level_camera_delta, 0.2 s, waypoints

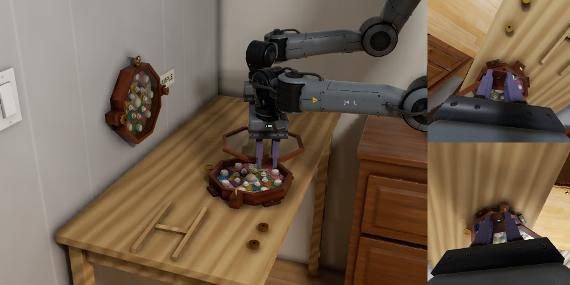R 135 582 1421, 0 100 0, 100 0 -1, 28. L 134 582 1160, 0 100 0, -100 0 1, 28. Base. Camera 719, 0 42 91, 100 0 0

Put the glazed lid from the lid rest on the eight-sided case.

R511509493500524500472 L456508502500524501473 B500500500
